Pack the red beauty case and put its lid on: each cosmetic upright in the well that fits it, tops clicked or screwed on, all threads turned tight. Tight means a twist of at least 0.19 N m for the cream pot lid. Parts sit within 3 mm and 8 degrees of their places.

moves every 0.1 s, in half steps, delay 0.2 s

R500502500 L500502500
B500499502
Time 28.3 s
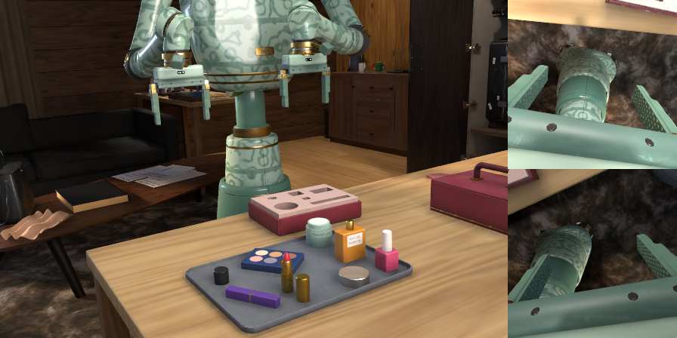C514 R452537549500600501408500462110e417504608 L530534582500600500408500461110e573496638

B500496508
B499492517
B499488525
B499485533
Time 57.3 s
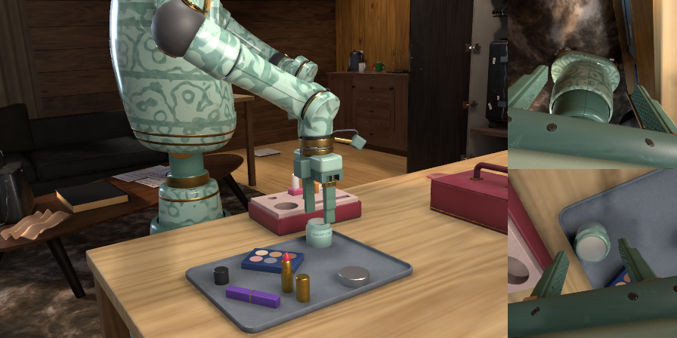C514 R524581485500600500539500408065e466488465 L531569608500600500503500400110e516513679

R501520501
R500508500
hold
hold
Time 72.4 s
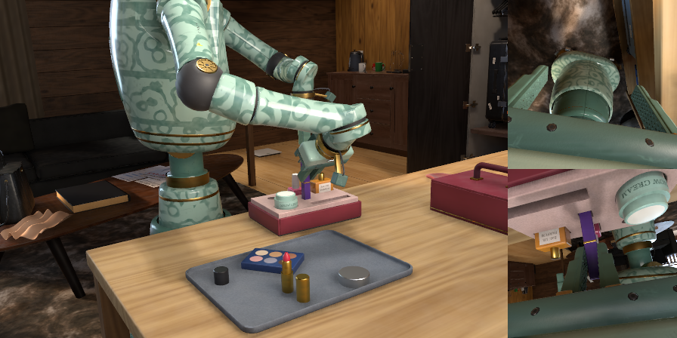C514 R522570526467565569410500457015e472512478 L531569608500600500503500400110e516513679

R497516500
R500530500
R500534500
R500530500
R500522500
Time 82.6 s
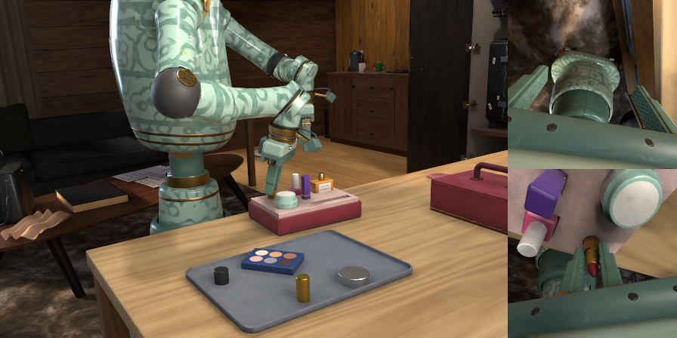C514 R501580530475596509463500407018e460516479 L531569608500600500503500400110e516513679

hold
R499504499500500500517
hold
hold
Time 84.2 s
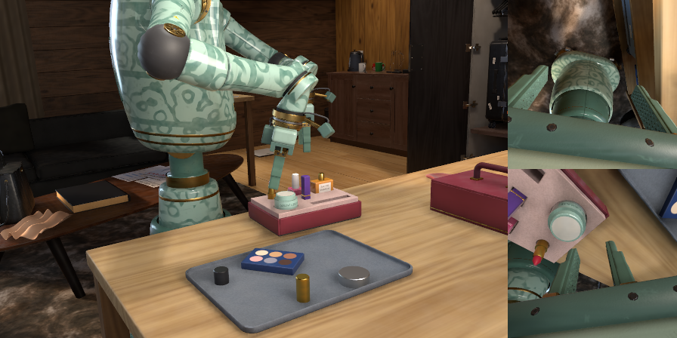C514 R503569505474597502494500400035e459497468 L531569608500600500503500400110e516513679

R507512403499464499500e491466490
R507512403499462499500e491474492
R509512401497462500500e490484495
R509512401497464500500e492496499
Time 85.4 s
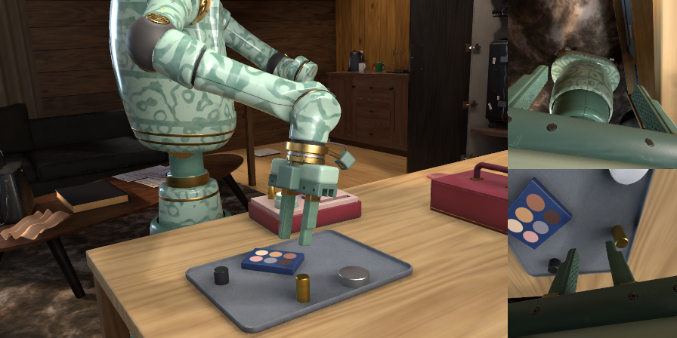C514 R508575443481597483567500426035e455493466 L530569608500600500503500400110e516513679

R505526463497486500500
hold
hold
hold
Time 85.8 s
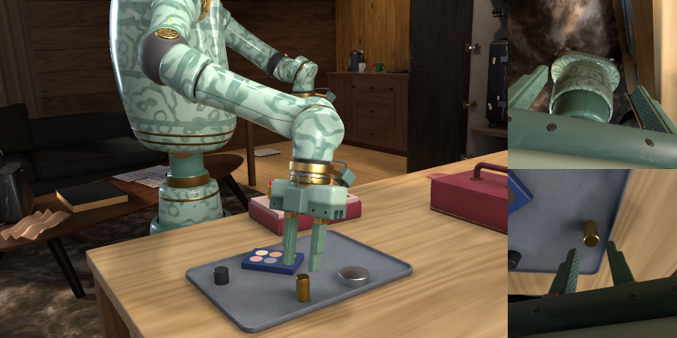C514 R510580429484597480579500439035e459499469 L531569608500600500503500400110e516513679

hold
hold
hold
R503504500
hold
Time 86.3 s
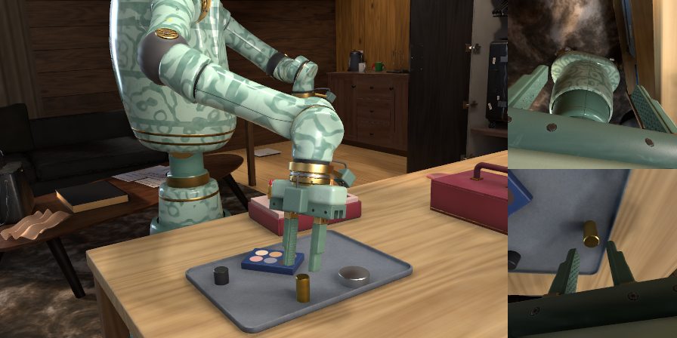C514 R510580429484597479579500439035e459499469 L531569608500600500503500400110e516513679

hold
hold
R496524498
R496546498500498500500
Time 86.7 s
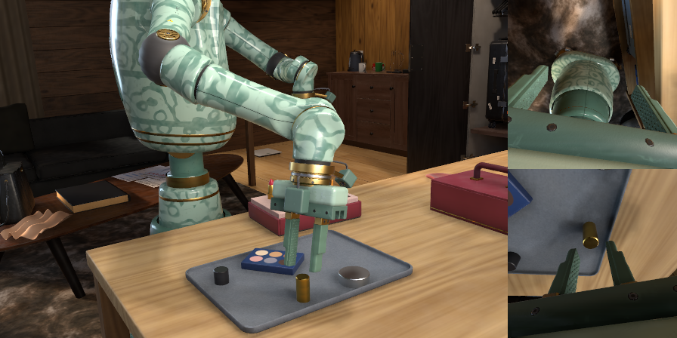C514 R510581429484597479579500439035e459499469 L531569608500600500503500400110e516513679

R500550500
R501540499500500500500
R500522500
hold
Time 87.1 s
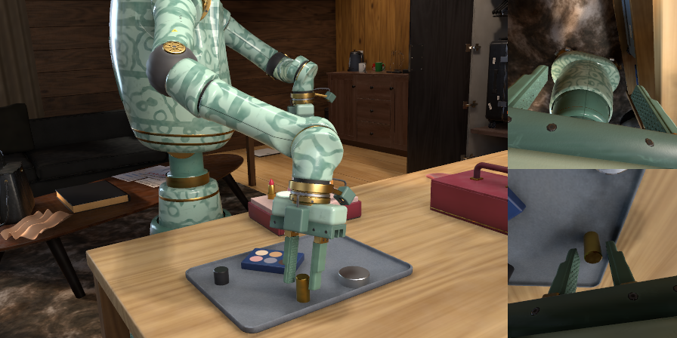C514 R510589429484597479580500440035e461504471 L531569608500600500503500400110e516513679

hold
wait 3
R499502499
hold
R500502497
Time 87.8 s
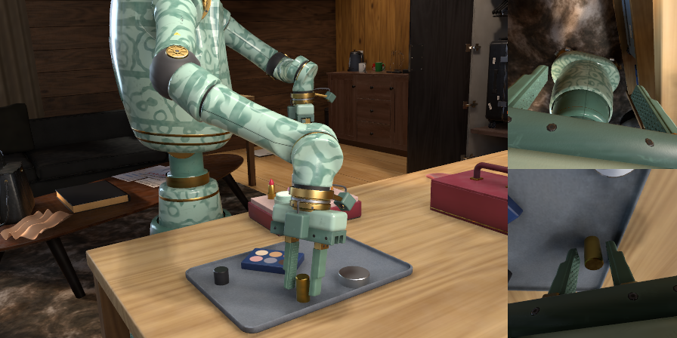C514 R510590429484597479580500439035e462506472 L531569608500600500503500400110e516513679

hold
hold
hold
R500502500500500500465
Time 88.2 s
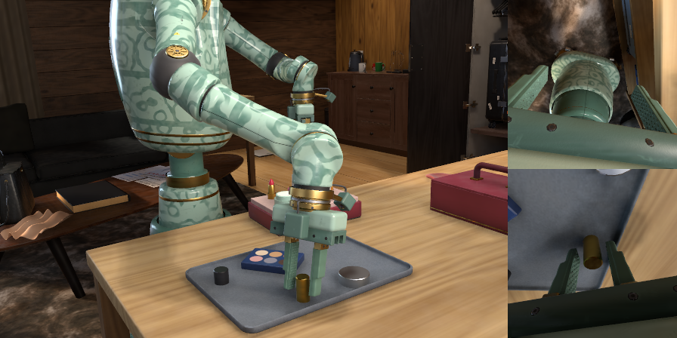C514 R510590429484597479580500439035e462506472 L531569608500600500503500400110e516513679

hold
hold
hold
R498492507500502500500
R499476523500506500500
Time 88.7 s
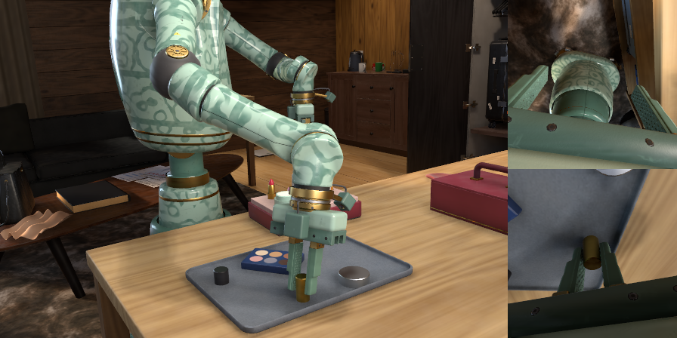C514 R510590429484597479580500439021e462506472 L531569608500600500503500400110e516513679

R497468548500514500500
R492470576500522500500
R491476593503528500500e471470485
R492478600503530500500
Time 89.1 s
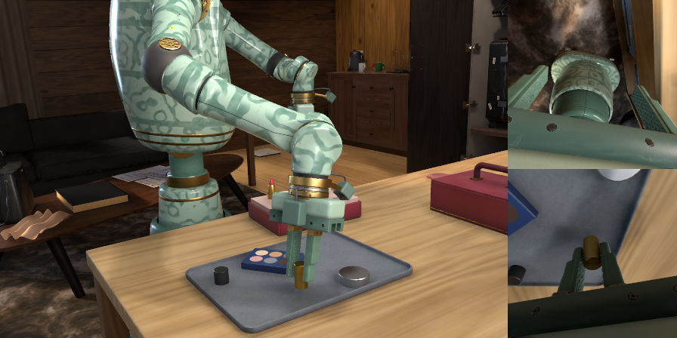C514 R509586434484596479576499435021e458502470 L531569608500600500503500400110e516513679

R491478601503530500500
R491478604504530502500
R492478603504530502500
R492478603501532501500e507482493
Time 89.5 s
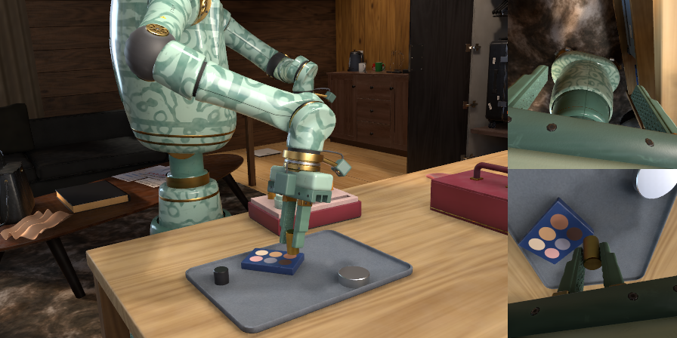C514 R507580455480597483561499421021e453496467 L531569608500600500503500400110e517513679

R491478601501532501500
R491478601503530500500
R491478601503530500500
R492478603503530500500e520504501
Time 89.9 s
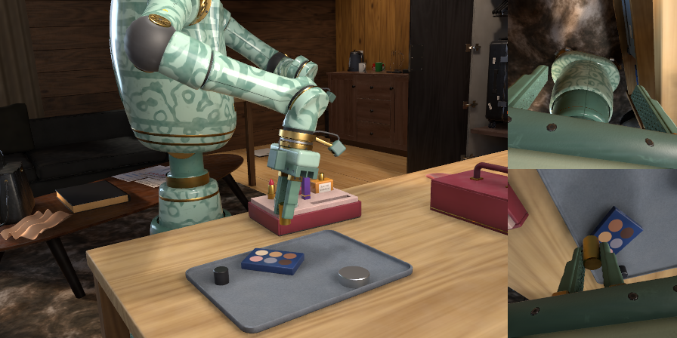C514 R505574477477597489541499409021e455493466 L531569608500600500503500400110e516513679

R494476602503530500500e519518507
R494476602501530501500
R494478604501532501500
R494478602503530500500
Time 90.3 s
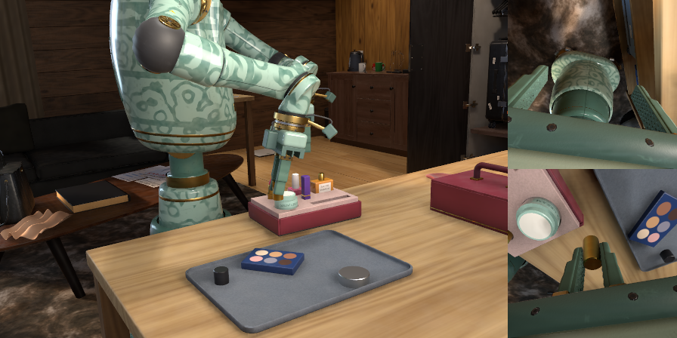C514 R503568499475597495520500402021e458494467 L531569608500600500503500400110e516513679

R494478599503528500500
R493480592501528499500e534538523
R494494566500520500500e524534521
R497516530e509522513
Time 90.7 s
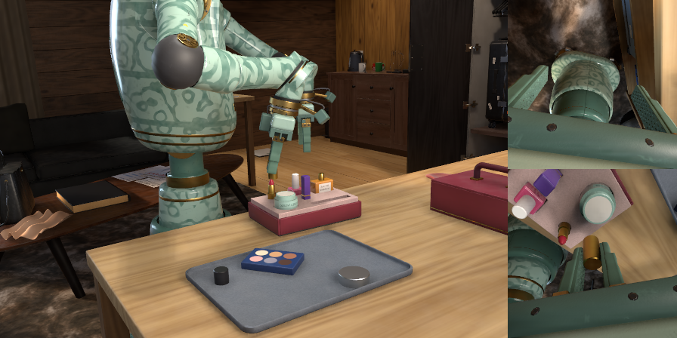C514 R502563521474597500497500400021e465502470 L531569608500600500503500400110e516513679

R500522506e497510505
R500512500
hold
R500504500
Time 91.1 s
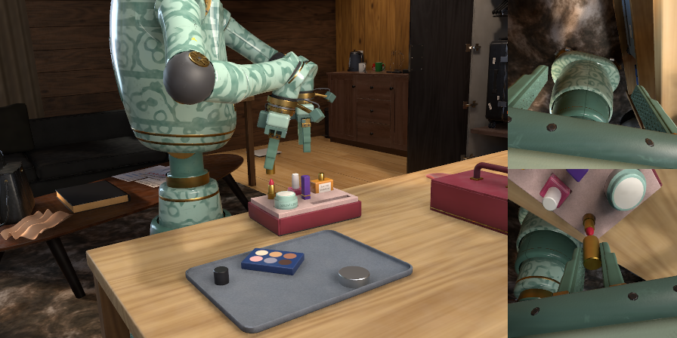C514 R501564530474597503489500401021e467509475 L531569608500600500503500400110e516513679

hold
R500506500
R499512501501502499500
R499518501
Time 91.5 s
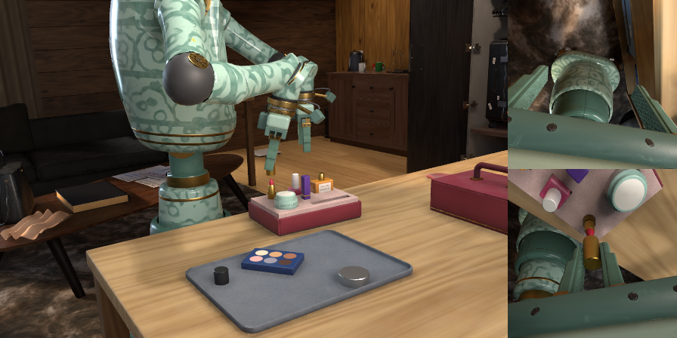C514 R501564530474597502489500401021e467509475 L531569608500600500503500400110e516513679

R500518500
R500520500
R500526500
R500532500
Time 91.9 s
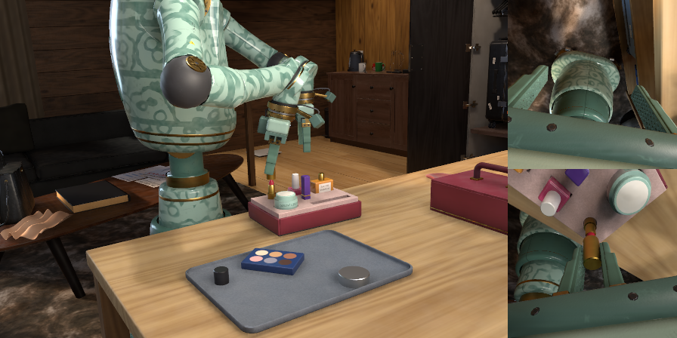C514 R501567530475597503488500401021e466510476 L531569608500600500503500400110e516513679

R500534500500500500500
R499528499
R500518500
R500512500
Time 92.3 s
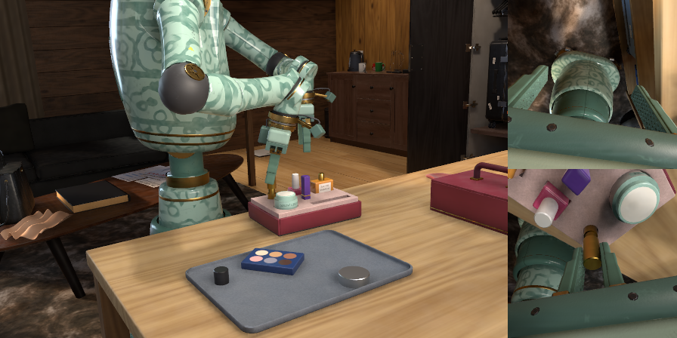C514 R501573530474597503488500401021e464514478 L531569608500600500503500400110e516513679

R500512500
R500516500
R500520500e494510505
R500522500
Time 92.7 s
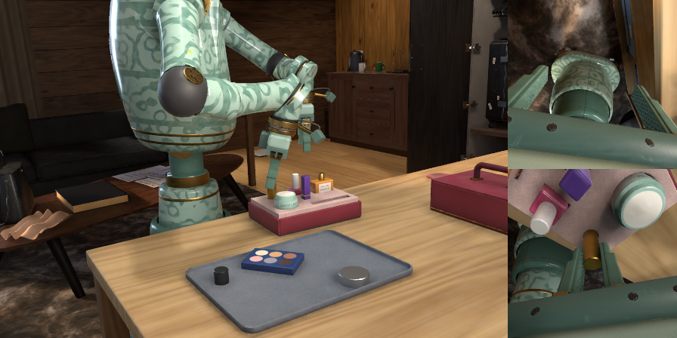C514 R501576530474597503488500401021e464515479 L530569608500600500503500400110e516513679

hold
R499516499
R499508499
R497498500
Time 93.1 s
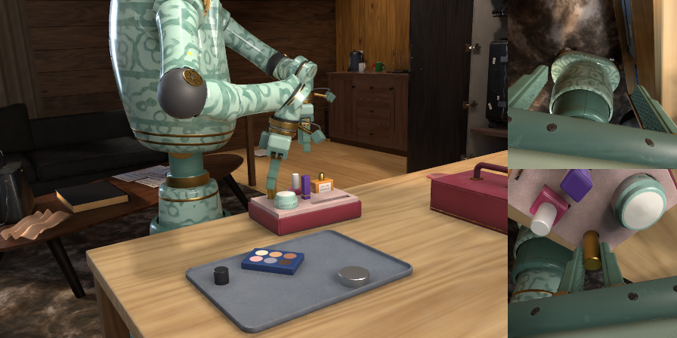C514 R501576530474597503488500401021e463516479 L530569608500600500503500400110e516513679

R497486500
R497482500
R500490500
hold
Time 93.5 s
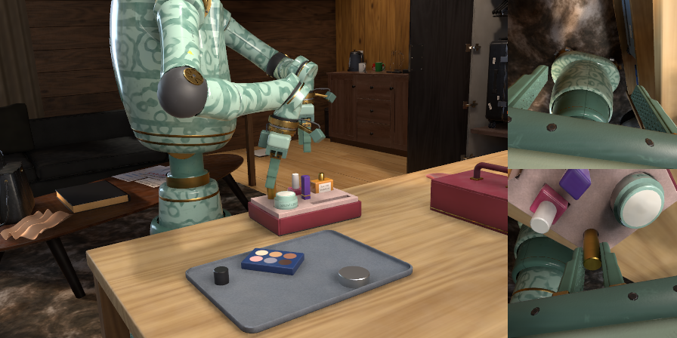C514 R501574530475597503488500401021e464514478 L531569608500600500503500400110e516513679

hold
hold
R500514500
R499524501
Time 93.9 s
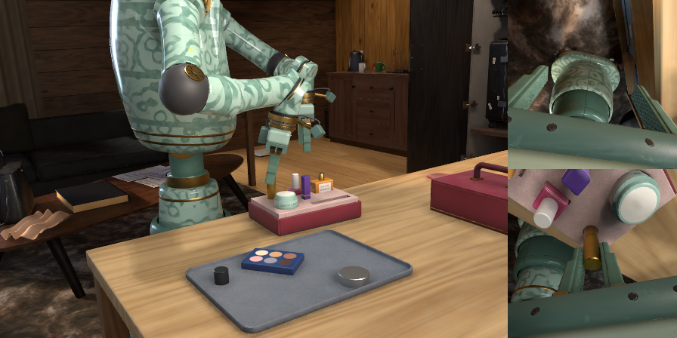C514 R501573530474597503488500401021e464514477 L531569608500600500503500400110e516513679

R499524501
R499516499500498500500
R499514499
hold
